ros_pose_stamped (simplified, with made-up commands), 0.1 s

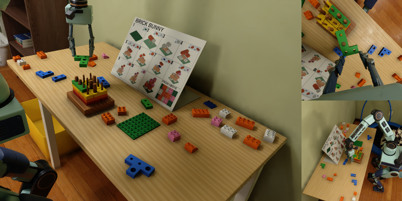R 435 226 159, -1 1 -100, -81 59 1, 57. Base. Camera -13 -661 539, 60 60 -53, 74 -67 7
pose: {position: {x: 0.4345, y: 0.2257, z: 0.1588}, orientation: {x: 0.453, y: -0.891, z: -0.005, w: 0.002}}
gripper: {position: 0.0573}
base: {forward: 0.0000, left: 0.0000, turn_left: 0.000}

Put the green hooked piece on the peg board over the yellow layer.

pose: {position: {x: 0.4335, y: 0.1964, z: 0.1592}, orientation: {x: 0.381, y: -0.924, z: -0.001, w: 0.002}}
gripper: {position: 0.0476}
base: {forward: 0.0001, left: 0.0002, turn_left: 0.000}
